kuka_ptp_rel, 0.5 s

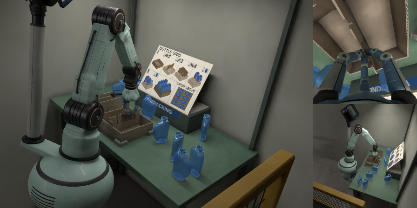R joints -3 10 126 -1 35 -10, 356 21 93, 0 0 -100, 97 24 0, 0, tips 0 -7 146, 9 6 147, -7 2 145. Torso joints 268. Base. Camera -808 -664 805, 82 38 -43, 46 -88 10

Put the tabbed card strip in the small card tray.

PTP_REL {A1 -1.54, A2 -0.11, A3 0.12, A4 -4.14, A5 0.27, A6 5.87}
GRIP(0.0)
SET_thumb({thumb_x 0.0, thumb_y -0.6, thumb_z 1.1})
SET_middle({middle_x -0.3, middle_y -0.1, middle_z 0.1})
